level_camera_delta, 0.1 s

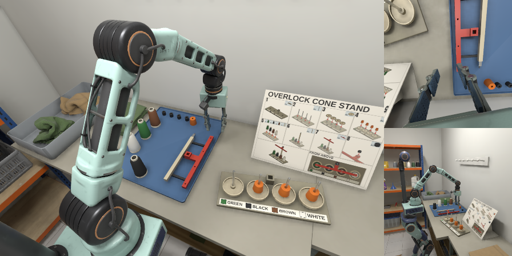R 33 607 645, 0 100 0, -97 0 25, 49. Base. Camera 757, -8 68 73, 99 11 0

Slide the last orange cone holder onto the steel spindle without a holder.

R475510544501489500500 B500500500
